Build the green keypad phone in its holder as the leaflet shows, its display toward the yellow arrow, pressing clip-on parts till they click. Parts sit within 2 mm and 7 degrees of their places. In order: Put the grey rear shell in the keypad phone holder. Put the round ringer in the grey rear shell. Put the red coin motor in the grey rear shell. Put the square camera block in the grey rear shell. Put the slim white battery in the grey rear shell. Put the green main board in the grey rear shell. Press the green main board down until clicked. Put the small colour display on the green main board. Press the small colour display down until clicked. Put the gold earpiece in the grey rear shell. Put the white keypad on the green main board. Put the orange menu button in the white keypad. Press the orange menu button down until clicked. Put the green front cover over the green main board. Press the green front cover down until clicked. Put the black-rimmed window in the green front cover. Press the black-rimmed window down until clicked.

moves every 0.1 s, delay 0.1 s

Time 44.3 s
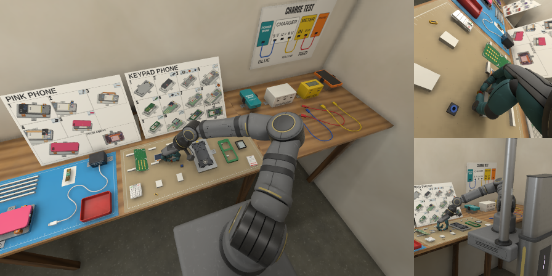C552 R463674349500600500400500500002t515528591i515548592m505536562e555596324

Rm500500497
Rt500503499i500496499
Rm500500497
Rm500500497
hold
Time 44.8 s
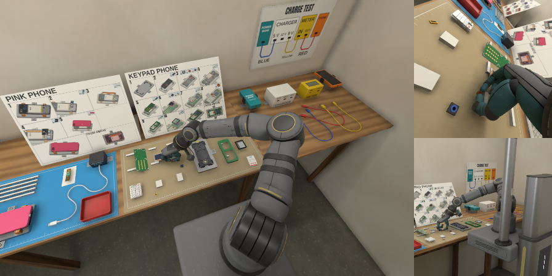C552 R463674349500600500400500500002t515527590i515547592m505536559e555596324

hold
R500497500m500501499
R500492500
R501483501
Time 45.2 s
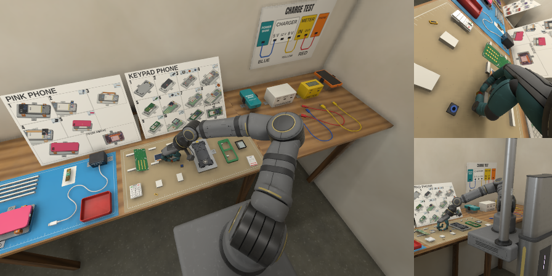C552 R463674349501600500400501500002t515527591i515547592m505537557e555596324

R504476502500501500500
R517475508500503500500
R530479515500506500500e525496485
R542487521500507500500t501505498i501496498
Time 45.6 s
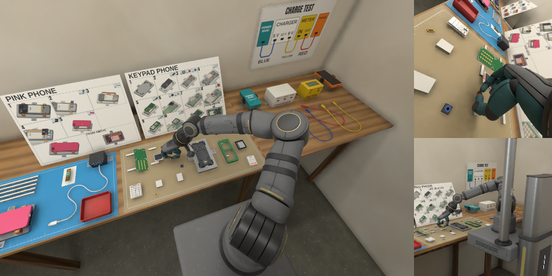C552 R464667350500600500400500501003t515527591i515547592m505537556e557592322

R548494523500509500500t501504499i501497499
R550499523499509500500i501497498
R549501523500509500500m500500501
R543504521500508500500t500503499
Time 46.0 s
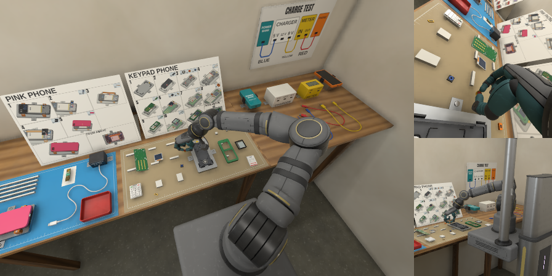C552 R479664357500600500401500511002t515528591i516547593m505537556e567593316

R535507517500506500500
R522511511
R511512505
R503509502
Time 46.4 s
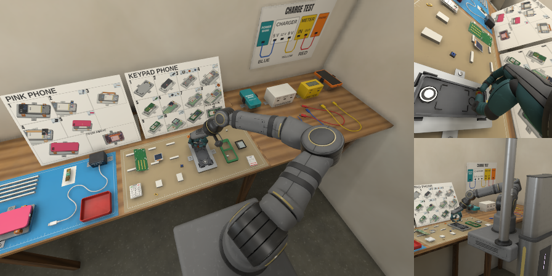C552 R492666363500600500402500518002t515527591i516547592m505537557e573595311

hold
hold
R500500500
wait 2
R500502501
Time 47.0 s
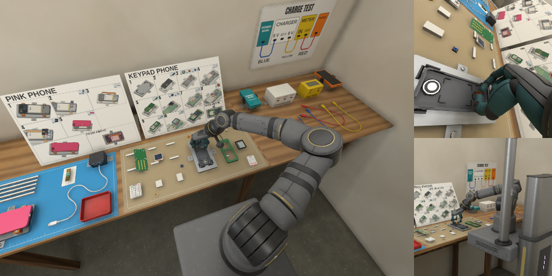C552 R493668364500600500402500518002t515527591i516547592m505537557e573596312

R501505501
R501507501
R500506501
R500504501
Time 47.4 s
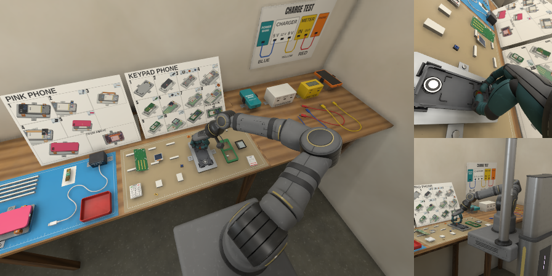C552 R493670364500600500402500518002t515527591i516547592m505537557e573597312

hold
hold
hold
Rt500502499i500499499
Rt500499500i500499500
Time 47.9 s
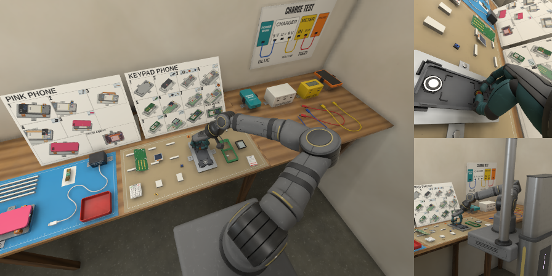C552 R493671364500600500402500518002t515527591i516547592m505537557e573597312

Ri500501500
Rt500498500i500502500
Rt500496500i500506500m500500501
Rt500498500i499506500m500500503
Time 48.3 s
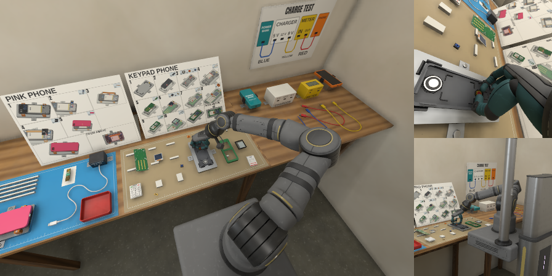C552 R493671364500600500402500518004t515526591i516548592m505537557e573597312

Rm500499504
Rt500501500
Rm500500501
Rm500500501
R500499500
R500498500m500500501
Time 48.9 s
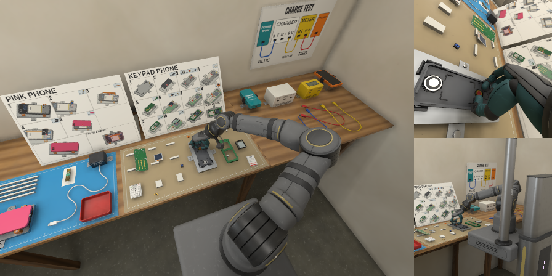C552 R493671364500600500402500518007t515525591i515553592m505536561e573597312

R500495501m500500501
R500490504e501500499
R501490505
R501493504
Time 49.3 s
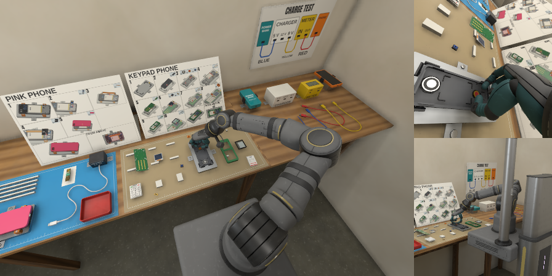C552 R493669365500600500402500518007t515525591i515553592m505536562e573597312

hold
hold
hold
R498495498t500499500i500501500
R495490495500498500500
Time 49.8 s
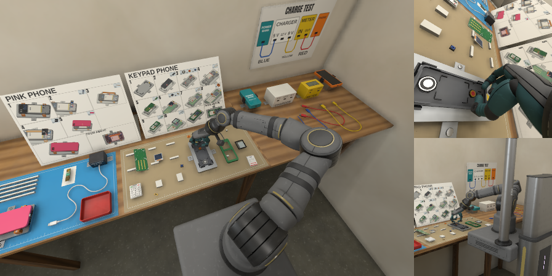C552 R493668365500600500402500518007t515525591i515553592m505536562e573597312

R486489485500494500500
R477492474500489500500
R466496463500484500500
R460499456500480500500e487501512
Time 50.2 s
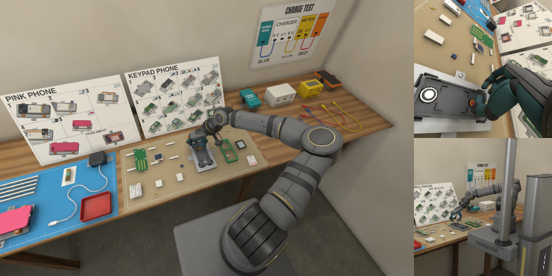C552 R489665361500600500401500513009t515524591i515554592m505536562e573595312

R461504457500481500500e485504514
R466508463499483500500
R478513476
R489514488
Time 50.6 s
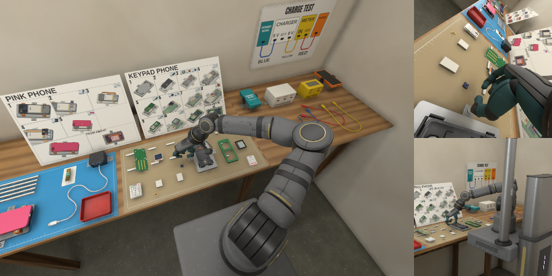C552 R478665348500600501400500493009t515524591i515554592m505536562e568596316

R497511496500498500500
hold
hold
hold
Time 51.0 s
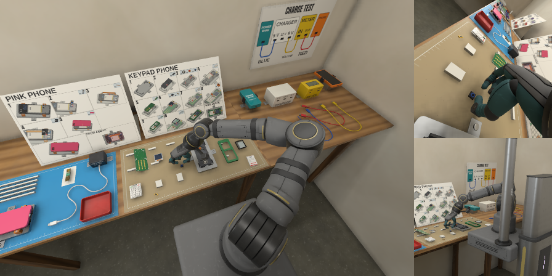C552 R474669344500600500401500486009t515524591i515554592m505536562e566597318

hold
R501505499
R501510498
R501513498
R501512499500500501500
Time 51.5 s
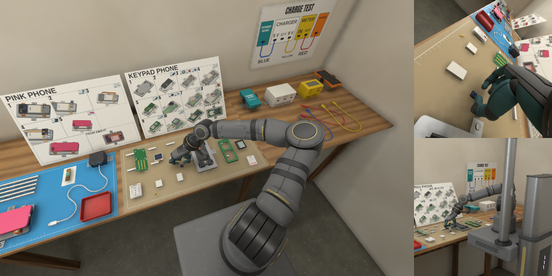C552 R474670344500600500401500486009t515524591i515554592m505536562e566597318

R501508500
hold
R500501500
hold
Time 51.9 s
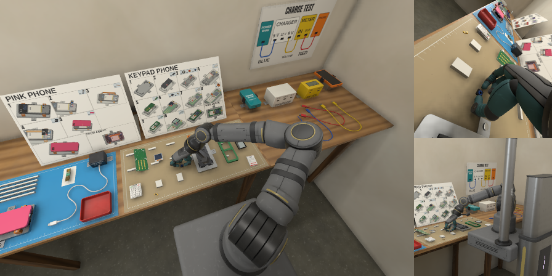C552 R474674343500600500401500486009t515524591i515554592m505536562e566599319

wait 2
Rt500503500i500497500
Rt500505500i500495500
Ri500495500
Ri501495500
Ri501495500
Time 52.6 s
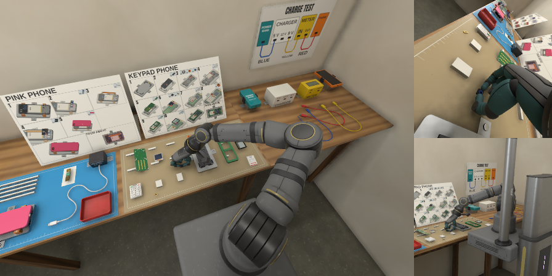C552 R474674343500600500401500486004t515527591i515551592m505536562e566599319

Rt500498499i500498499
Rt500500498i500497498m500500498
Ri500498498m500500497
Rt501504498i501497499
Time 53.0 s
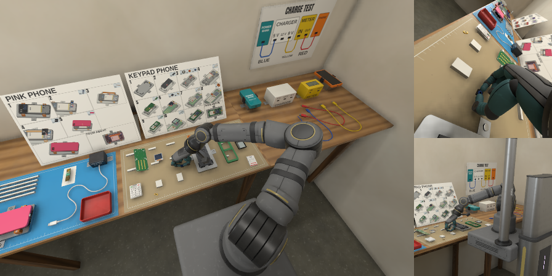C552 R474674343500600500401500486003t515527591i515548592m505536562e566599319

Rm500500497
Rm500500497
Rt500504499i500497499
Rm500500498
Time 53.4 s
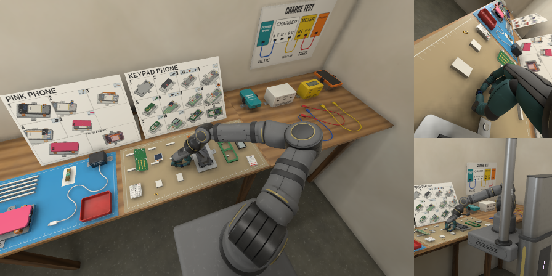C552 R474674343500600500401500486003t515527590i516548592m506537558e566599319

R500498500
R500493500
R501485502500499500500
R503475505
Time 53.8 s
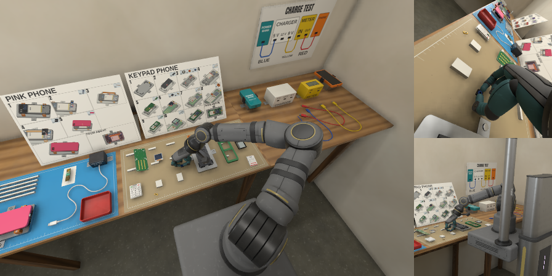C552 R474673343500600500401500486002t515527591i515548592m506537556e566599319

R510473514500497498500
R520478528500494497500
R528487541500491496500e501513503
R533494548501489496500e497519507
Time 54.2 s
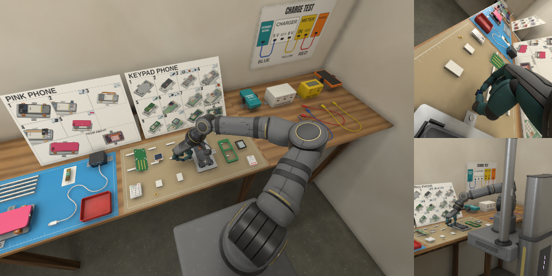C552 R477666347501600501402501483002t515528591i515548592m506537556e567597317

R533500547501489495500
R529505543501490496500
R522509532501493497500
R513513519501496498500
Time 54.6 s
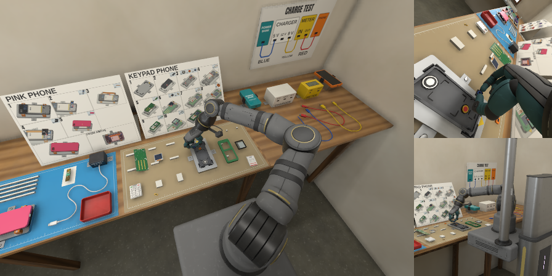C552 R487665361505600501404505472002t515528591i515548592m506537556e565603320

R506512508
hold
hold
hold
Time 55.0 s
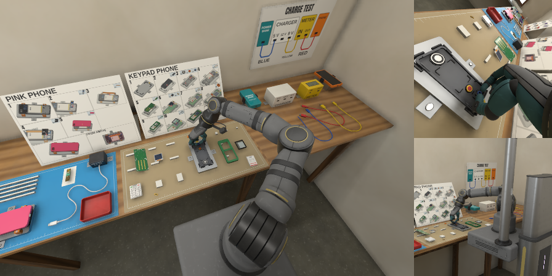C552 R491669368507600502406507467002t515528591i515548592m506537556e563605321

hold
R499502500500502499500
R499504500500503499500
R499505500500503500500
R500505500
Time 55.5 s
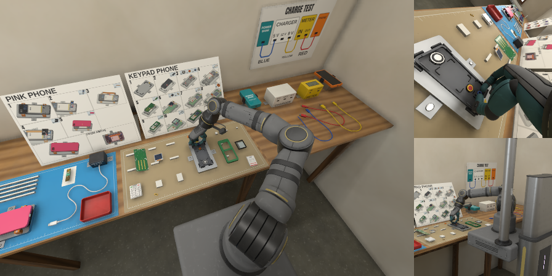C552 R491670368508600502405508469002t515528591i515548592m506537556e563605321

R500503500
hold
hold
Rt500502499i500498499
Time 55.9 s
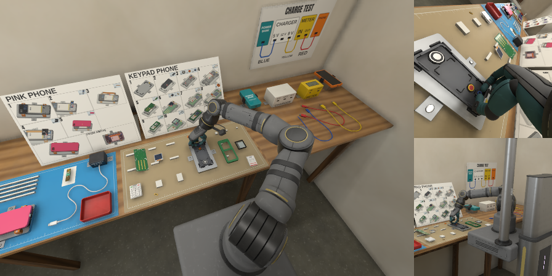C552 R491671368507600502405508470002t515527591i515548592m506537556e564606321

Rt500501500i500501500
Rt500499500
Rt500498500i500502500
R500501500t500497500i500503500
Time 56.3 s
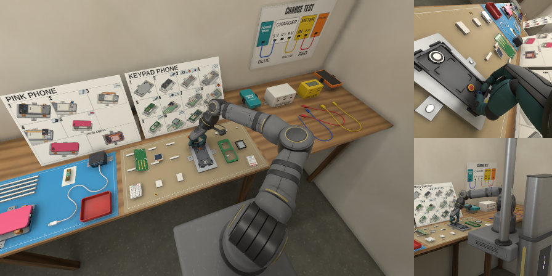C552 R491671368507600502405508470003t515527591i515548592m506537556e564606321

Rt500496500i499504500
Rt500499500i499505501
hold
Ri499504501
hold
R499500500
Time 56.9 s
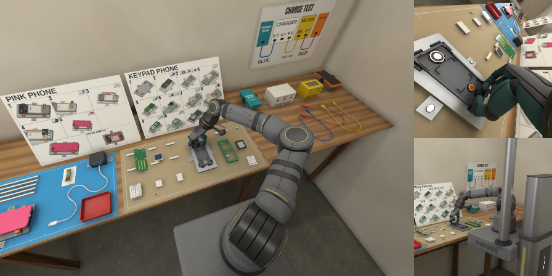C552 R491671368507600502405508470007t514525591i515552591m506537556e564606321

R499499500
R499495501
R499491503i499502501
R499490504m500500501
R499493503i500500499m500500503
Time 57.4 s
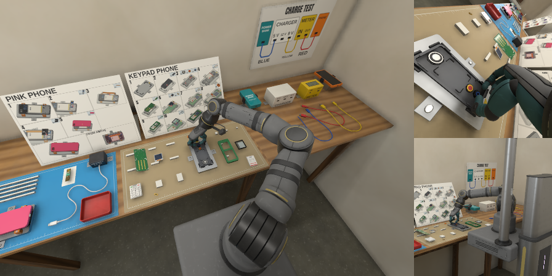C552 R491669368508600502405508470008t514525591i514554592m506537556e563605321

Ri500499499m500500505
hold
R500499500m500500503
Rm500500502
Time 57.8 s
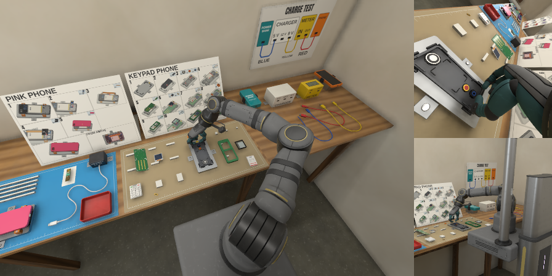C552 R491668369508600502405508470008t514525591i515554592m506536560e563604322

R501498500t500497500i500503500
R503494499t499491500i499509500
R509490497499501500500t499490500i499511500
R525490492496502499500t499491500
R542493487492502499500e524498482
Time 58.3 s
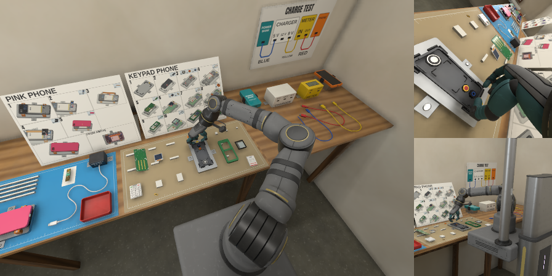C552 R492666368508600502405508471018t514518591i514561592m506536562e564603321

R558496482490502499500e531502476
R567498478488503500500
R572499476487503499500
R574500476486503499500
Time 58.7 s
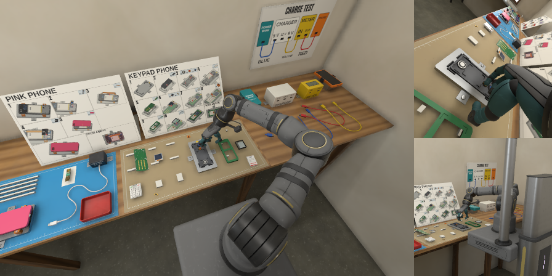C552 R509664363508599492404506473025t513513591i514565592m506536562e573603313

R575500476486503499500
R574501476486503500500e521503472
R569503478487502500500e517507476
R559507480489502500500
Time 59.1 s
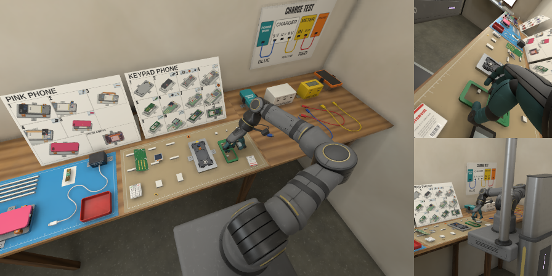C552 R531664355508597479403503475025t513513591i514565592m506536562e582603303

R540512487492501499500
R521516493
R507513498
hold
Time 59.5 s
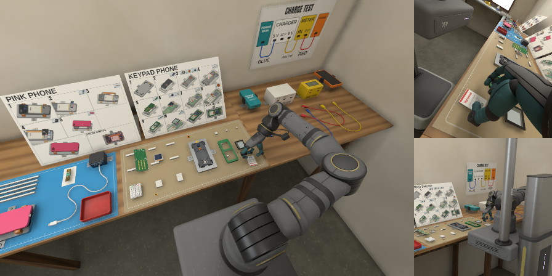C551 R553664362507594467403500477025t513513591i514565592m506536562e590602312

hold
hold
hold
R500505500
R500511501
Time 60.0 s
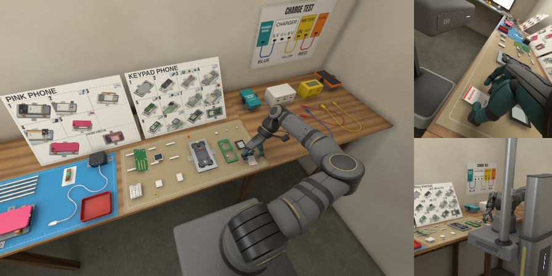C552 R550669348508594467403500477025t513513591i514565592m506536562e585606299

R499514501
R499513501
R499508500
R500504500
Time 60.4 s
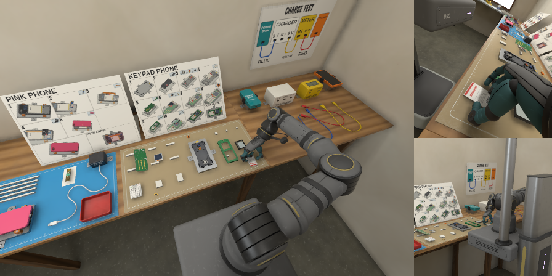C552 R550673349508594467403500477025t513513591i514565592m506536562e585608300

hold
hold
hold
Rt500505500i500495500
hold
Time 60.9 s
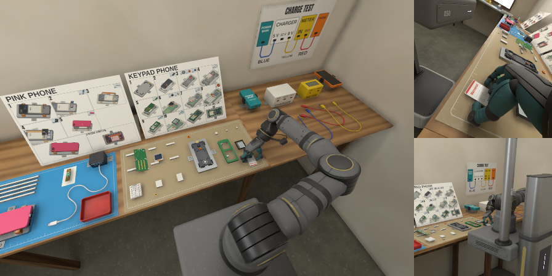C552 R550674349508594467403500477025t513513591i514565591m506536562e585609300

Ri500495500
Ri501495500
Rt500498500i500499500
Rt500500499i500497498m500500499
Rt500504499i500495498m500500497
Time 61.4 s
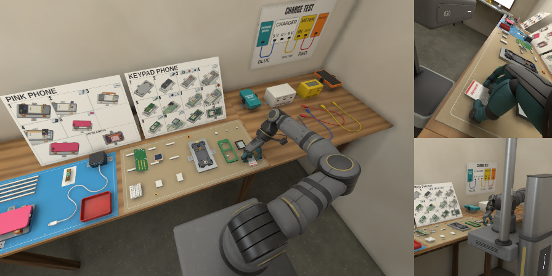C552 R550674349508594467403500477019t513517591i514560592m506536562e585609300

Ri501495498
Rt501506499i501495499m500500497
Rt501506499i501494499m500500497
hold
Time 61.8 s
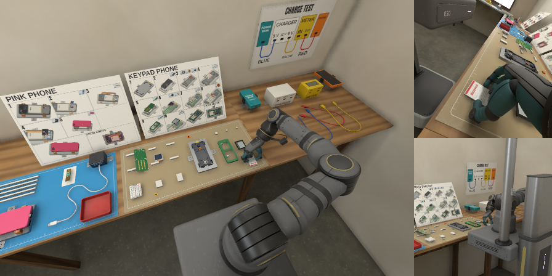C552 R550674349508594467403500477018t513517591i514559591m506536559e585609300

Ri501493498m500500497
hold
hold
R500496500m500500498
R499490500
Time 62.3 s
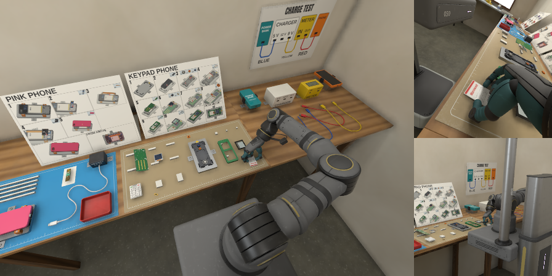C552 R550674349508594467403500477018t514517591i514559591m506536555e585609300

R498480500500502500500
R496475501500506500500t500507497m500501499
R493477501500513500500
R489483502500520500500e508493483
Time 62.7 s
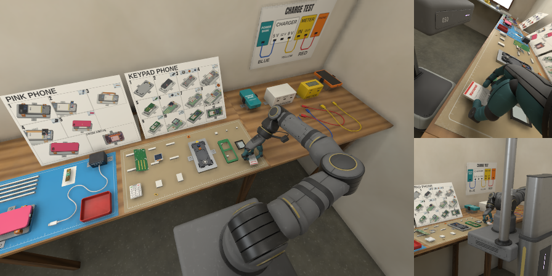C552 R550669349507594467402500480018t514517591i514559591m506537554e586606299

R486490502499524500500
R485495503499526500500
R485498503499526501500
R485499503500527501500
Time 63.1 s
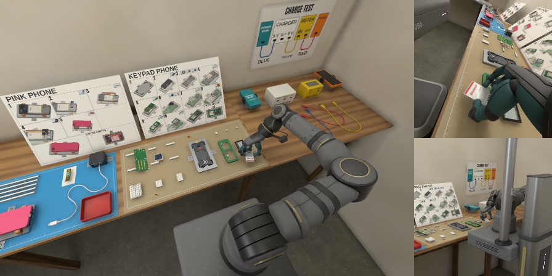C551 R549661363499594465400501504018t514518591i514559592m506537553e592599307

R485500502500526501500
R485500502500526500500
R485500502500526500500
R485500502500527500500e504491479
